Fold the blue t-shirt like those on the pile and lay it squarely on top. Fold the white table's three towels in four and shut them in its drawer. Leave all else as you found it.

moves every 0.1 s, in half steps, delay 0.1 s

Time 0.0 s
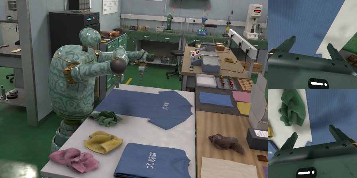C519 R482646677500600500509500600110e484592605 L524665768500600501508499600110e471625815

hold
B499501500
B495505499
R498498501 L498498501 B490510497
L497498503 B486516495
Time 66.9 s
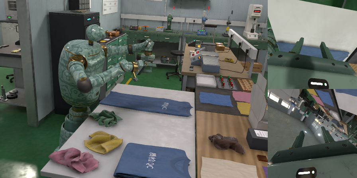C519 R540619680590519539461572557059e435627615 L537648794500600500596500470058e499617851

R469644544489492577500
R472618526485498573500e552486524
R481584508482504562500e554492530
R486556499480506554500e555496535
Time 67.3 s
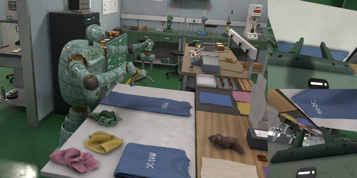C519 R535648687564567536426543551059e446624621 L537648794500600500596500470058e499617851

R485538497480504548500e554496536
R480532498479502544500e549496537
R477524498478498539500e547494537
R474514501480496535500e541494536
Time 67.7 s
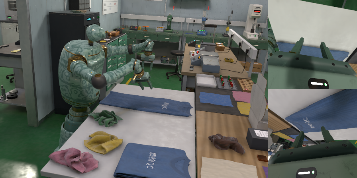C519 R532655687542587526417526548059e454624626 L537648794500600500596500470058e499617851

R474508501480494532500e538496536
R477502501480490530500e535494536
R480500501482488525500e533496533
R484498500484488521500e527496529
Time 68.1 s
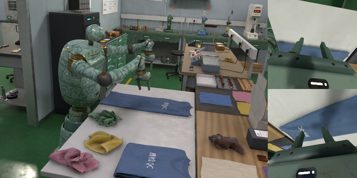C519 R527656687520597516409512541059e462623633 L537648794500600500595500470058e499617851

R486496499484490519500e524494529
R487492500486490514500e522494526
R491492502489488512500e518498524
R494494502489490509500e515496521
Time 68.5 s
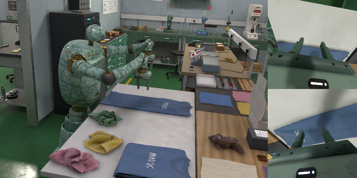C519 R524655687506600506405504531059e468622640 L537648794500600500596500470058e499617851

R496492501491492508500
R496494501492492506500e512496514
R497494500495494504500
R497498500497496503500
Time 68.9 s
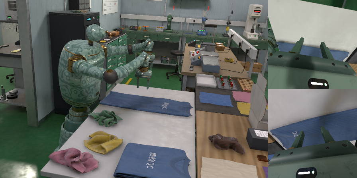C519 R524654688501600501403501526059e470621643 L537648794500600500596500470058e499617851

Re504502507
R498498501498498501500
hold
hold
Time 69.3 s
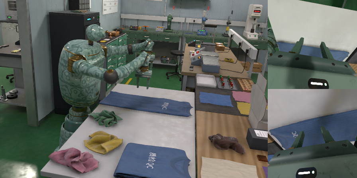C519 R524654688500600500403500525059e471621644 L537648794500600500595500470058e499617851

hold
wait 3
R497498500
hold
hold
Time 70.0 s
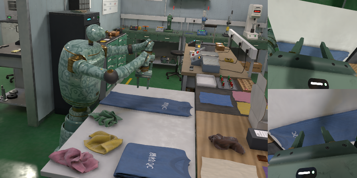C519 R524654688500600500403500524059e471621644 L537648794500600500595500470058e499617851

hold
R500506503500500500503 L499508490500500500503
R501514504 L500516479e508498491
R501526507 L500528463500498500500
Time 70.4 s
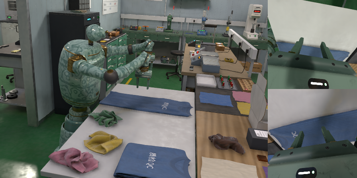C519 R524654688500600500403500524062e471621644 L537649793500600500596500470061e499618851

R501536507 L501536452
R501544510 L501548442500498500500
R500550513500502500504 L501552433500498500504
R502552514 L502556431
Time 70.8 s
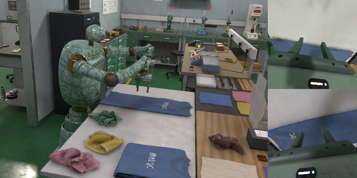C519 R524662690500600500403500525066e471627645 L537658782500600500596500472065e503620845

R502552514 L502556431499498498500
R502552512e494548515 L502556431499498498500
R502552512502500499503 L503556429500498500503
R500552513 L502556428500498500500
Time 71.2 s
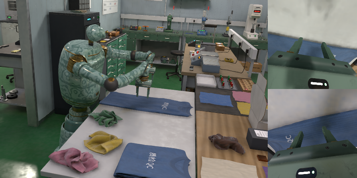C519 R525674692500600500403500525069e471635648 L538670768500600500596500473068e508628834

R500552513 L502556431499498498500
R502552512 L502554431499496498500
R501550510 L501554433e502544438
R500546506 L502556449
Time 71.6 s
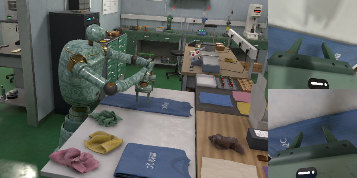C519 R525685695500600500403500525069e470644651 L538681753500600501597500475068e510635821

R498540501 L500556472
R498530501 L501546489
R498522501 L499534496
R500510500 L500518500
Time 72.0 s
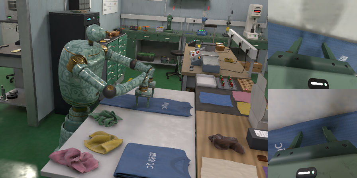C519 R525693695500600500403500525069e468650653 L538692747500600501597500475068e509643813

hold
hold
hold
hold
R500504500 L497504500
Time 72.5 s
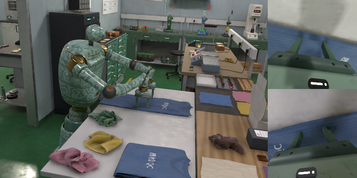C519 R525694695500600500403500525069e468650653 L538694747500600500597500475068e509645813

R500510500 L497510500
R498514501 L500512500
R497512500 L500510500
L498506501
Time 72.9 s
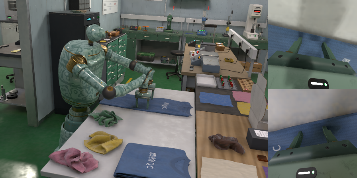C519 R525696695500600500403500525069e467652654 L539696747500600500597500475068e508646813

hold
hold
hold
R500502500 L500504500
R500504500 L500506500
